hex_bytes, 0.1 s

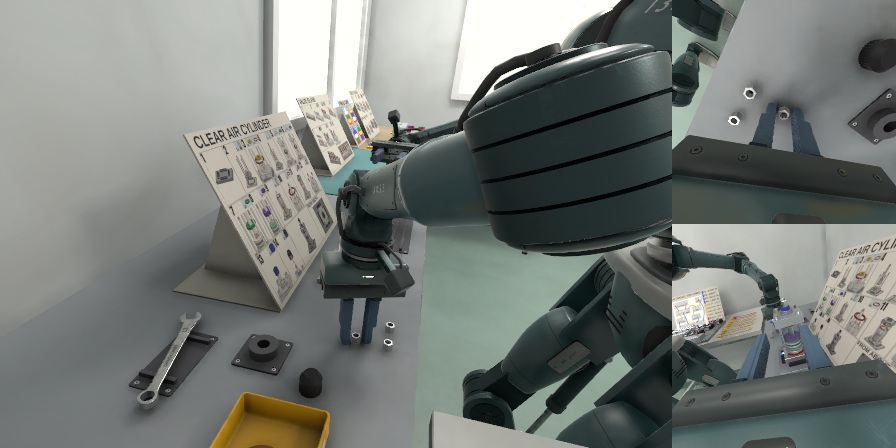R 127 176 856, -32 1 -95, -95 0 32, 40. L 54 349 461, -1 100 -1, -99 -1 -16, 21. Base. Camera 1143, 3 37 93, 100 -7 0

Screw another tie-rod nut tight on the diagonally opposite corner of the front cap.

800800800800800800A21800800800800800800FFA800800800
